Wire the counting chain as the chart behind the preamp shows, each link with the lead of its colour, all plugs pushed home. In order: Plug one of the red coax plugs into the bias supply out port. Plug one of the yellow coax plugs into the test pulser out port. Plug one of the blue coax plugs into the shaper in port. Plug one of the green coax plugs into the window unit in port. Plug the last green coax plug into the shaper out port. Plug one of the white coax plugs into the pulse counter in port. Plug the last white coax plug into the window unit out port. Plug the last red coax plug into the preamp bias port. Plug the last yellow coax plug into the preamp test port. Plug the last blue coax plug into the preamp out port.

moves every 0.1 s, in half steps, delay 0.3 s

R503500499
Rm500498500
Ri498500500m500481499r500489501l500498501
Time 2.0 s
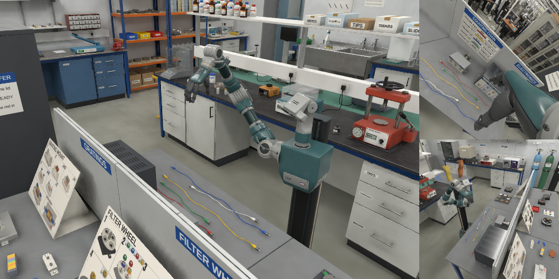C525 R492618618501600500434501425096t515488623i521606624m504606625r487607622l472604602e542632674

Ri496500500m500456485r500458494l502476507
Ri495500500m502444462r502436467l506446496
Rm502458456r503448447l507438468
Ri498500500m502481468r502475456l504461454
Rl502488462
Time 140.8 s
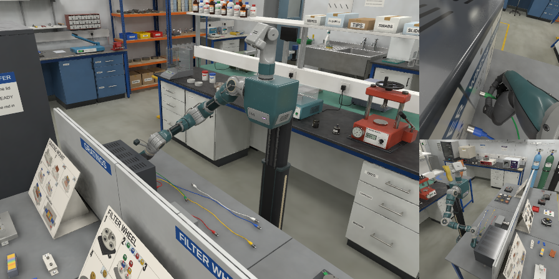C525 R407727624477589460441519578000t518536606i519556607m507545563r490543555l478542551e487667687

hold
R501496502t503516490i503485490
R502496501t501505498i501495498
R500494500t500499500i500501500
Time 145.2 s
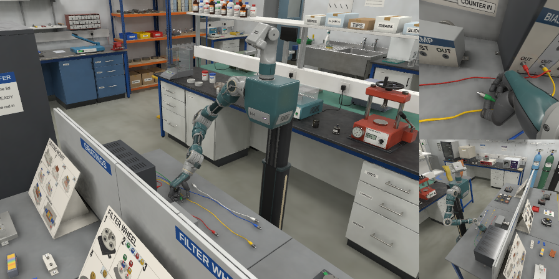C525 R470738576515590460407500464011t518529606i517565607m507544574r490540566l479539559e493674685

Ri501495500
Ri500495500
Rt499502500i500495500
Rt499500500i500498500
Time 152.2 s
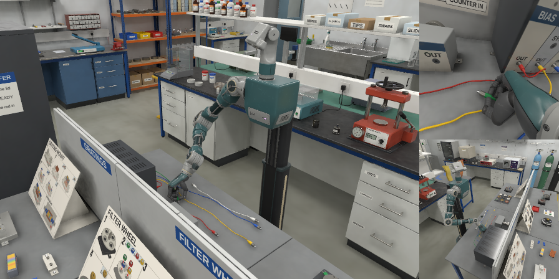C525 R467738576511590459404499473000t518535605i519555607m506544571r490540563l479539557e494675683

hold
Rt503524484m500500497r500501497l500500498
hold
Rm500500497l500501498
hold
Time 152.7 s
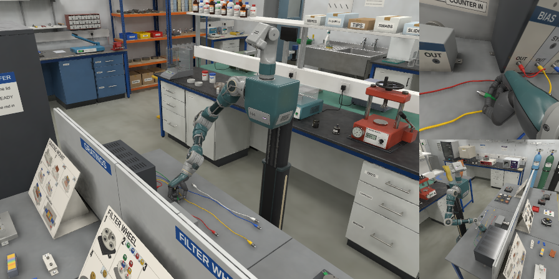C525 R467738576511590459404499473000t518535606i519555608m507544566r490540558l479540553e494675683

Rm500501498r499501499l500501499
hold
hold
Rr500502499
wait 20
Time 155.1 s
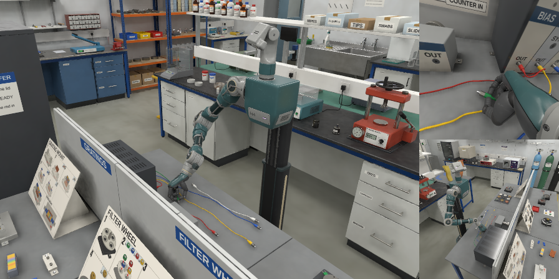C525 R467738576511590459404499473000t519535606i519555608m507545563r490543556l478541551e494675683

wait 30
R502492501
R501478502
R499464510501506498500t502523485i505478483
R498460524501514498500t502519489i504482487m500501499l500501499
R490456545501526496500t501515492i503485491m500501498r500501498
R482450559502534494500t501513493i503487492m500501499r500501499
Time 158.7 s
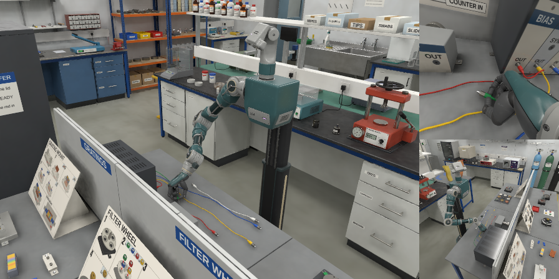C525 R467736576511591459404499473000t518535606i519555608m507545563r490543556l478541551e493675684

R475448570504542493500e496472536
R468450572504546493500t501516491i503485490m500500501r500500501e493472533
R458454572502550492500t502519489i504483488l500499501e495474528
R452458570500552492500t502521487i504481486m500499501e494478521
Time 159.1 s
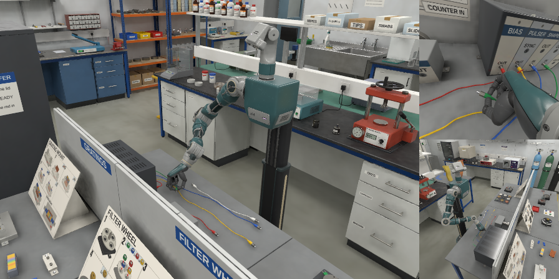C525 R464726585507591458401503490000t518535607i519555609m507546561r490544555l478542550e494671690

R448462569500552492500t503523485i505479484e493480517
R445466566500554492500t503525483i505477481e493484511
R439472564498554491500
R432480558498554491500
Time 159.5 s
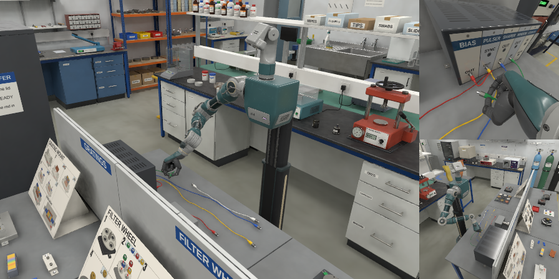C525 R455717600497591459404509526000t518535606i519555609m507546562r490544555l478542551e493666696

R428490551498554491500t503523485i505478483
R427496538498548493500t502519488i504481487
R440498515497532495500i504482487e482508468
R458498493499516498500
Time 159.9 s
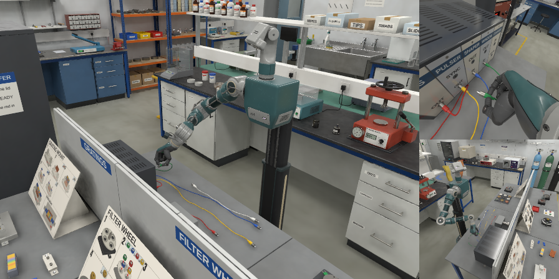C525 R441711614487591461422515561000t518535606i519555609m507545562r490544556l478542551e492664697

R478496490
Rt501514492i503486491m500501499r499500499l500501499
Rt501512493i502488492
Rl501500500
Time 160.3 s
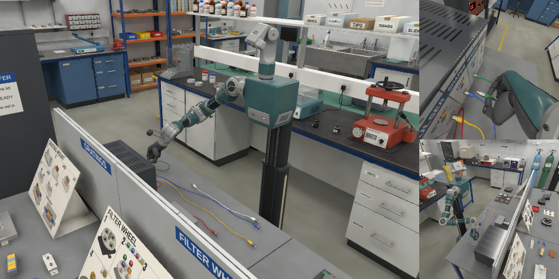C525 R427711618482591464441519578000t518535606i519555609m507545562r490544556l478542551e488666690

Ri502488492m500500501
hold
hold
hold
